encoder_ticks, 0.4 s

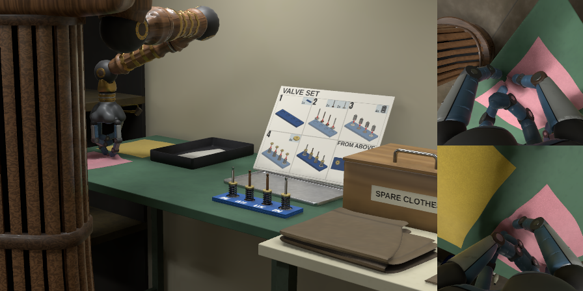R joints 24 93 -114 101 88 -66 -63, 638 -34 862, 1 0 -100, -77 64 -1, 0, tips 0 35 115, 20 0 179, 0 -7 139, -20 0 179. L joints 44 75 -107 128 68 -86 -43, 482 99 859, 0 -1 -100, 64 77 -1, 22, tips 0 20 179, 37 0 179, 0 -21 180, 26 0 114. Torso joints 335. Base. Camera -1745 -708 1377, 97 11 -20, 12 -99 0
2323,3106,749,3197,3045,1301,1326,0,0,35,115,20,0,179,0,-7,139,-20,0,179,2547,2903,832,3503,2817,1071,1562,22,0,20,179,37,0,179,0,-21,180,26,0,114,335,0,0,2048

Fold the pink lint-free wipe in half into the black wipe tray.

2324,3107,750,3198,3046,1300,1326,0,0,34,119,26,0,179,0,-13,130,-26,0,179,2546,2902,830,3502,2814,1070,1563,20,0,20,179,38,0,179,0,-20,179,26,0,114,335,0,0,2048
